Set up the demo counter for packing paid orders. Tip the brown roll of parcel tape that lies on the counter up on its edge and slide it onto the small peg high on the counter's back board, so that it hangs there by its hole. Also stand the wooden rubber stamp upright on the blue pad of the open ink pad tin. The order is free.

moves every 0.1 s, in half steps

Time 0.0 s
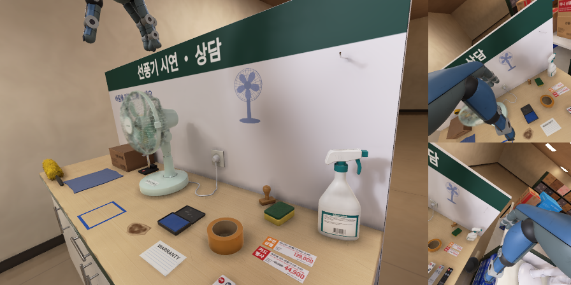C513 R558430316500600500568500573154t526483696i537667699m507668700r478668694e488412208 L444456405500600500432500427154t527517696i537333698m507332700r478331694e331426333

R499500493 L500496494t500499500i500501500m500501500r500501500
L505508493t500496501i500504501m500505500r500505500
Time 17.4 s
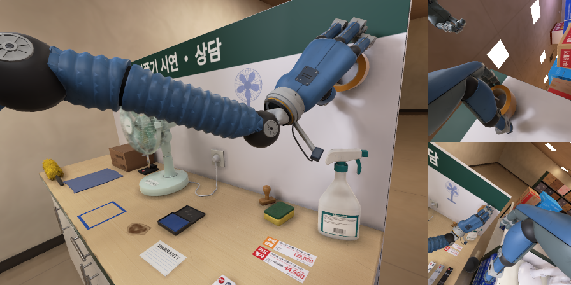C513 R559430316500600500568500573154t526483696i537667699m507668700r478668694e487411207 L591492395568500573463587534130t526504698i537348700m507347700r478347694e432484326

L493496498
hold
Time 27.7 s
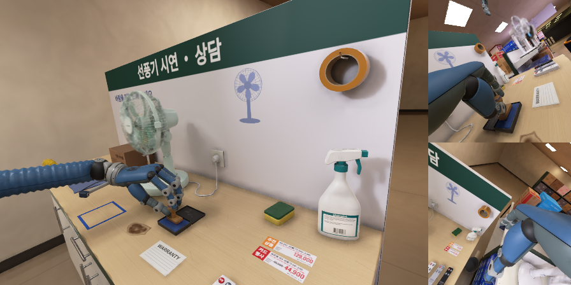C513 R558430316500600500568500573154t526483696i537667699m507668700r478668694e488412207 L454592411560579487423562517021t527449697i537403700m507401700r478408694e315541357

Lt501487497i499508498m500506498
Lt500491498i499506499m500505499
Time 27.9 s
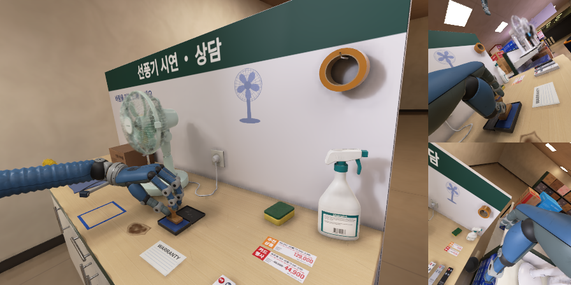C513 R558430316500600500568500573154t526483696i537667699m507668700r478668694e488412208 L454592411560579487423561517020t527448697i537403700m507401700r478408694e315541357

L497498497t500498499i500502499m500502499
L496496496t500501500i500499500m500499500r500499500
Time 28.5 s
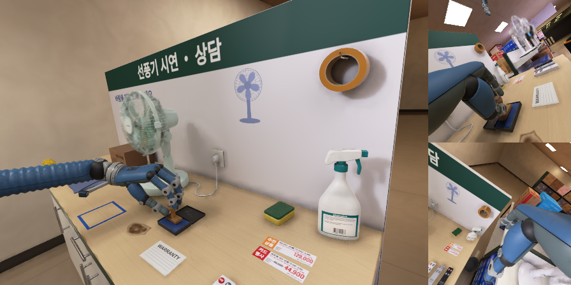C513 R558430316500600500568500573154t526483696i537667699m507668700r478668694e488412207 L453591411560579487423561517032t526454697i537397700m507395700r478402694e314540357

L483472499t500519501i500480500m500484500r500482500
L472456501t500522501i500478500m500479500r500477500
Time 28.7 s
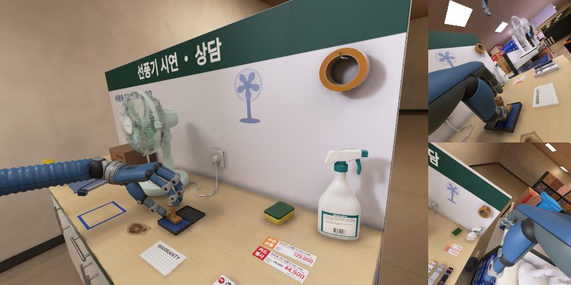C513 R558430316500600500568500573154t526483696i537667699m507668700r478668694e488412207 L452590412560579487423561517058t526467698i537383700m507384700r478389694e313540357

L454434503t500515500
L442416501i500493500r500486500e469470498
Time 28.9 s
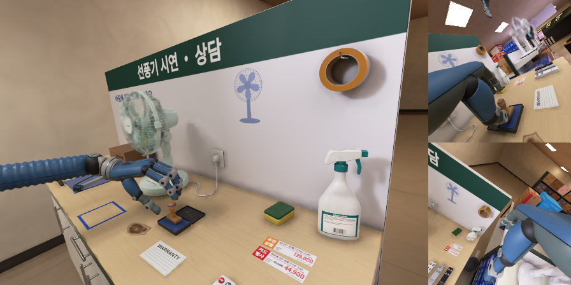C513 R558430316500600500568500573154t526483696i537667699m507668700r478668694e488412207 L449585412560579487423561517078t526477698i537374700m507373700r478378694e311537357

L435402493
L434394486
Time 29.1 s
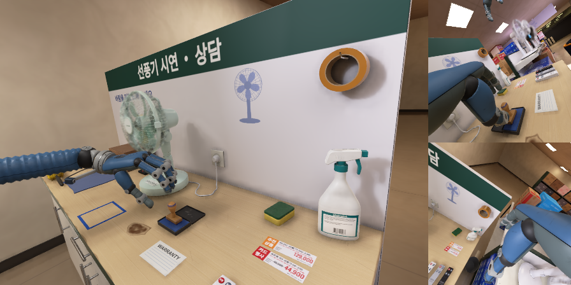C513 R558430316500600500568500573154t526483696i537667699m507668700r478668694e488411207 L445579412560579487423561517080t526478698i537373700m507372700r478373694e306534356

L440394478e451440493
L446400473
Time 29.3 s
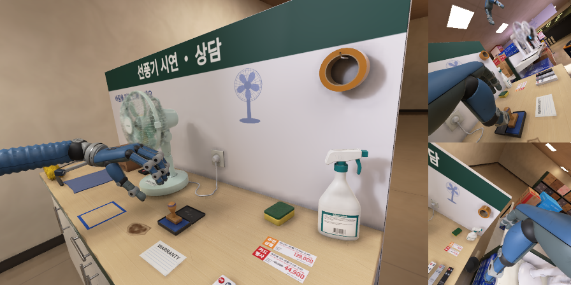C513 R558430316500600500568500573154t526483696i537667699m507668700r478668694e488411207 L439569411560579488423561517080t526478698i537373700m507372700r478372694e300529354

L458414471
L468434473
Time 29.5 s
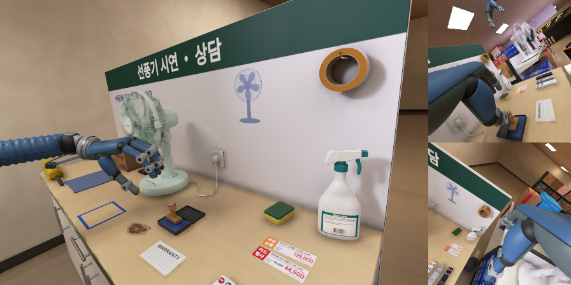C513 R558430316500600500568500573154t526483696i537667699m507668700r478668694e488411207 L435563409560579488423561517080t526478698i537373700m507372700r478371694e295523353

R500500494 L481458479
hold
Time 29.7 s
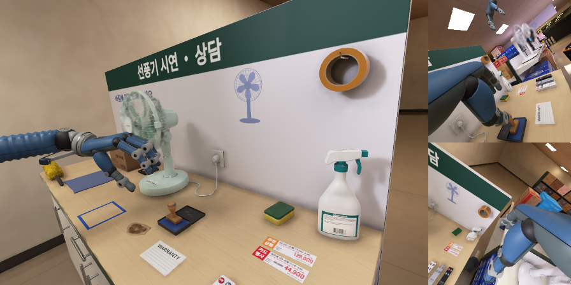C513 R558430316500600500568500573154t526483696i537667699m507668700r478668694e488411207 L434559407560579488423561517080t526478698i537373700m507372700r478371694e293521352

hold
hold
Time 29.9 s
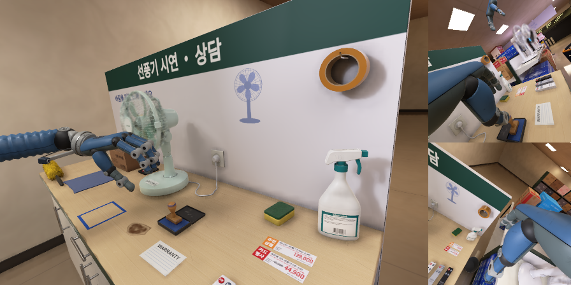C513 R558430316500600500568500573154t526483696i537667699m507668700r478668694e489412208 L433559407560579487423561517080t526478698i537373700m507372700r478371694e292521352

hold
hold
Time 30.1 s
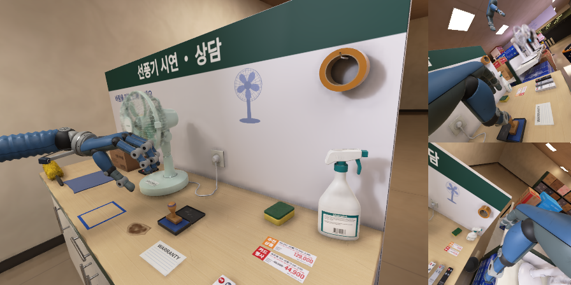C513 R558430316500600500568500573154t526483696i537667699m507668700r478668694e488412208 L433559407560579487423561517080t526478698i537373700m507372700r478371694e292521352

hold
hold
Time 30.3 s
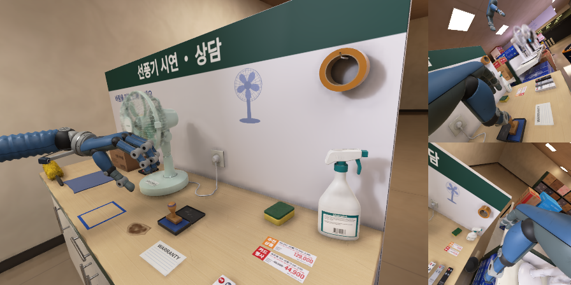C513 R558430316500600500568500573154t526483696i537667699m507668700r478668694e488411207 L433559407560579487423561517080t526478698i537373700m507372700r478371694e292521352

L500496497
hold
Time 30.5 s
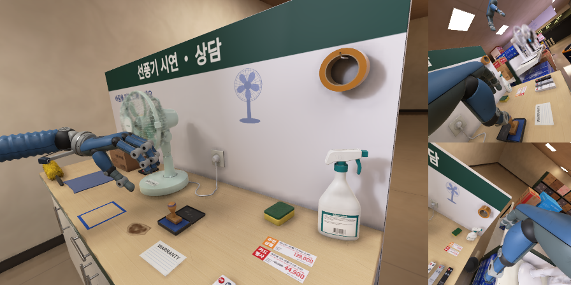C513 R558430316500600500568500573154t526483696i537667699m507668700r478668694e488411207 L433559407560579487423561517080t526478698i537373700m507372700r478371694e292521352

hold
hold
